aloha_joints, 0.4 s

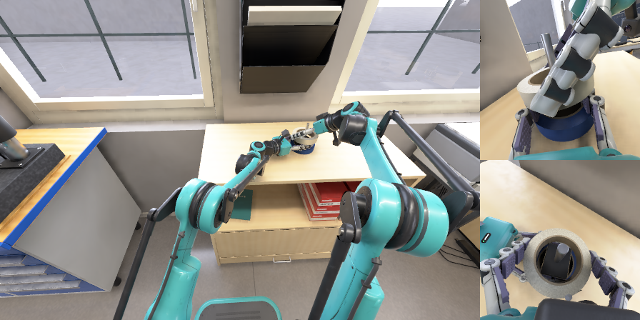R joints 23 30 98 37 65 -57, 736 -327 475, 61 34 -72, 45 -89 -4, 108. L joints -25 51 118 83 44 95, 725 -342 447, 36 -93 -8, -93 -37 0, 60. Torso joints 9. Camera 55 -6 967, 73 -3 -69, -5 -100 0
[-0.439, 0.890, 2.059, 1.451, 0.760, 1.656, 0.52, 0.401, 0.515, 1.718, 0.648, 1.129, -1.002, 0.93, 0.009]

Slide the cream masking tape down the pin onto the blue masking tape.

[-0.419, 0.935, 2.032, 1.461, 0.842, 1.643, 0.43, 0.416, 0.559, 1.693, 0.686, 1.212, -1.109, 0.85, 0.009]
